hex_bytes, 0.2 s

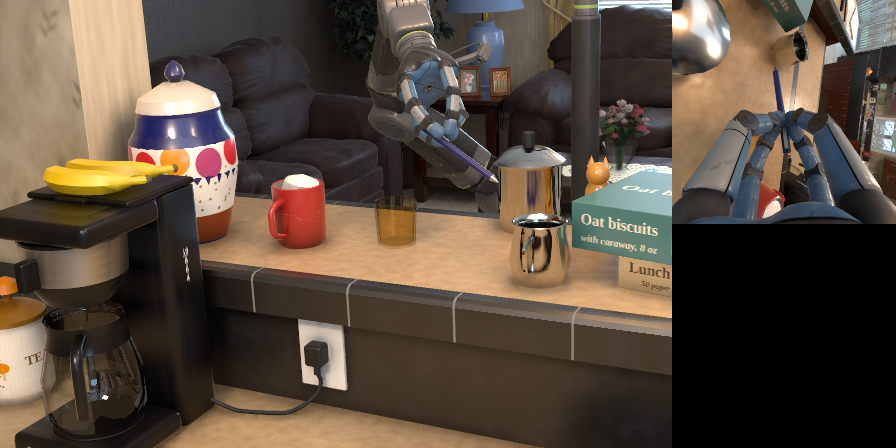R 140 291 1446, 16 63 -76, -84 -32 -45, 5, tips 0 -8 146, 9 1 146, 2 13 146, -14 -2 147. Camera 456, -2 28 96, 100 6 0

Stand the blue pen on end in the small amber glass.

78C87075672D74C672FFF800800800800800800800800800800800800
